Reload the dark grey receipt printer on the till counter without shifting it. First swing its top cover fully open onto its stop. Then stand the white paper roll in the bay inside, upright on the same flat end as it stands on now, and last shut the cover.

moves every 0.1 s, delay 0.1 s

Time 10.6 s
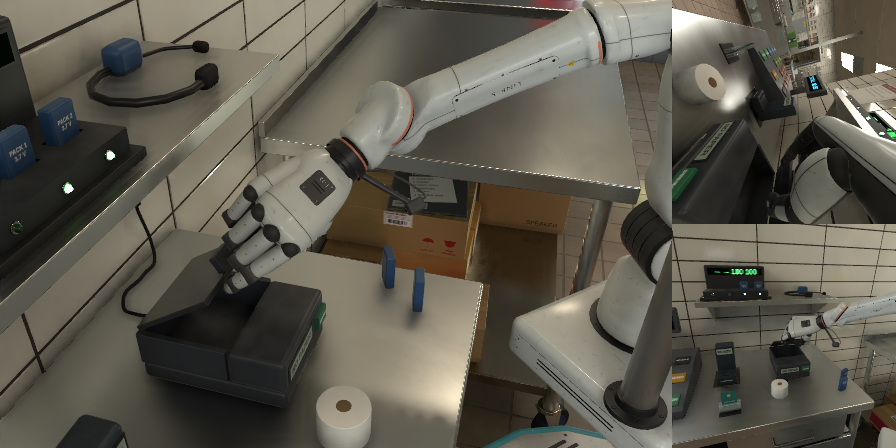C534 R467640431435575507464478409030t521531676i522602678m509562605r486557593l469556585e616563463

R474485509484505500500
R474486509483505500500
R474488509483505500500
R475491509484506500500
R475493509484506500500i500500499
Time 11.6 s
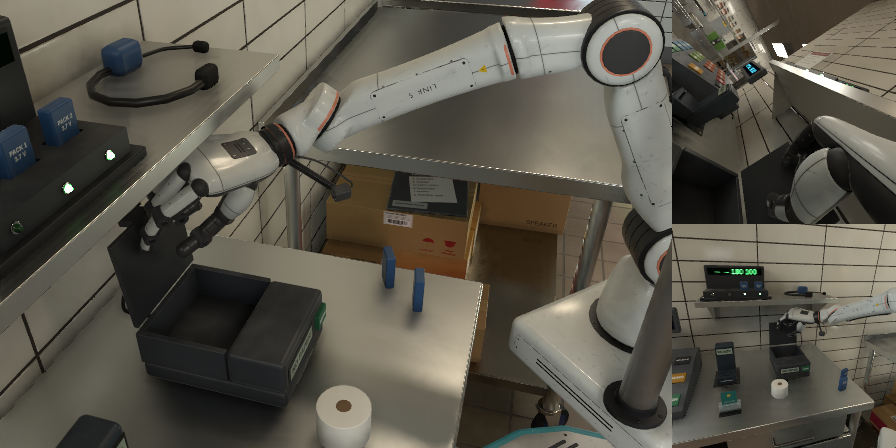C534 R442632437436575481451442435030t521531676i521602677m509562605r486557593l469556585e594571467

R499498501i499501501
hold
hold
hold
R510500497501499500500t500498500i500503500
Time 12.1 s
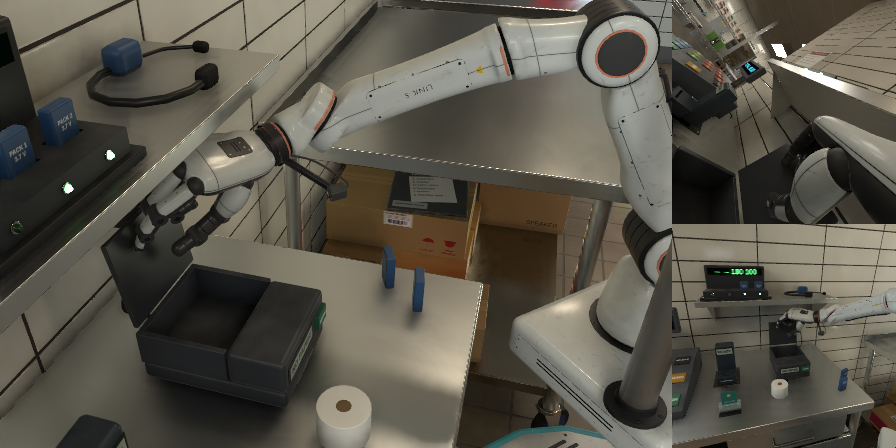C534 R441632437436574481452441435030t521531676i521602678m509562605r486557593l469556585e594571467

R522499493503497499500t500497500i500504500
R535497487506495498500t500494501i500506500
R543497484508493497500t500498501i500501500
R548498482509492496500t500493500i500505500
R549499483509492496500t500499500i500501500
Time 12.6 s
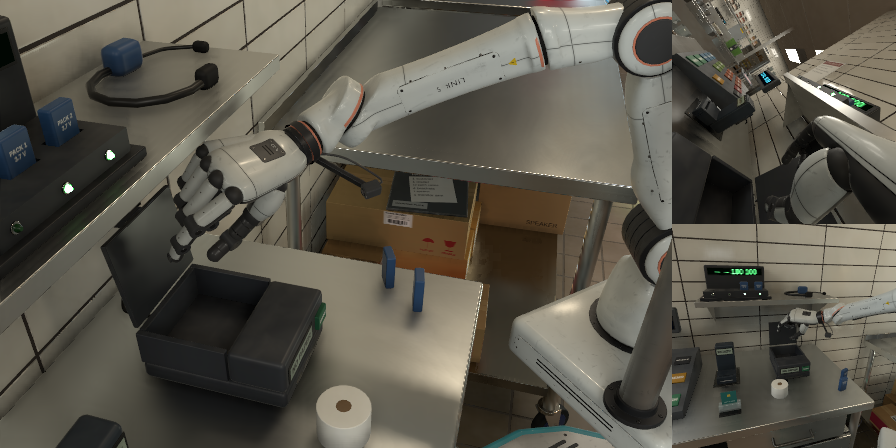C534 R460632431439578483457450425038t521526677i521608678m509562605r486557593l469556585e608565465

R548499483508492496500t500493500i500506500
R548499483509492496500t500499500i500501500
R546498482509492495500t500494500i500506500
R544498479509491495500t500499500i500501500
R538499474510490495500t500494500i500506500
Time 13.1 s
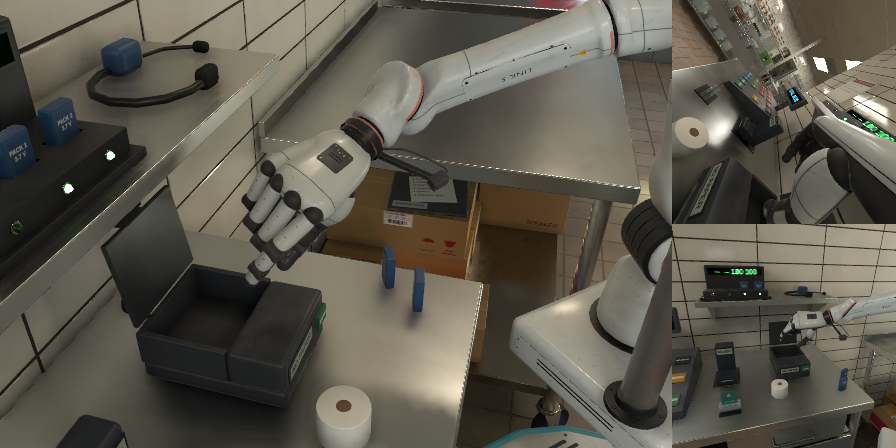C534 R485632421446583489466466412047t521519677i521614678m509562605r486557593l469556585e627562463

R533499470512489494500t500499500i500501500
R529503467512489494500t500493500i500507500
R526508466512489495500t500490500i500510500
R525517465512489495500
R524522467511489495500
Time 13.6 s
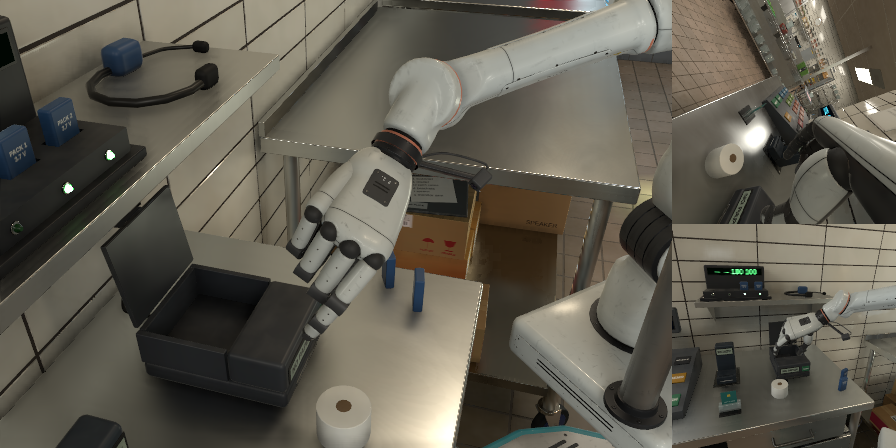C534 R500636404454589499483490402063t521509677i521625678m509562605r486557593l469556585e630561462

R520520474508491496500
R514515482506494497500
R508508491503497498500
hold
hold
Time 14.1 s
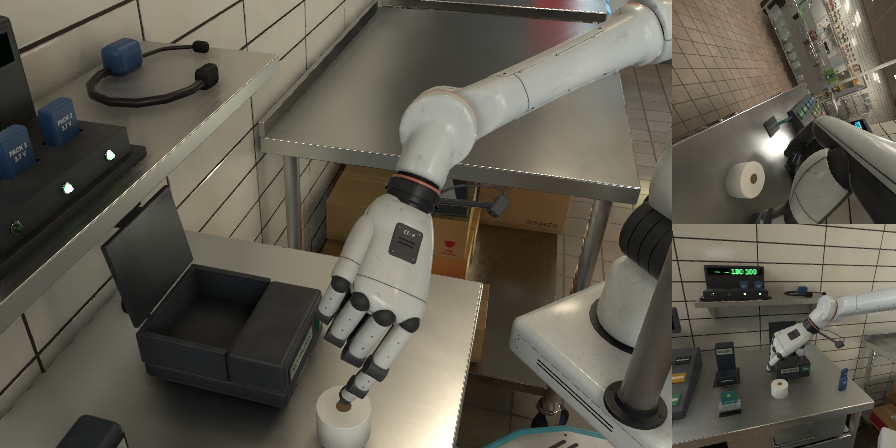C534 R507644396458590504492501400065t521507677i521626678m509562605r486557593l469556585e627562461

hold
R499506500t500501500i500499500
R498515500t500503500i500498500r500501500
R497525499t500501500i500500499
R496530499t500504500i500497500
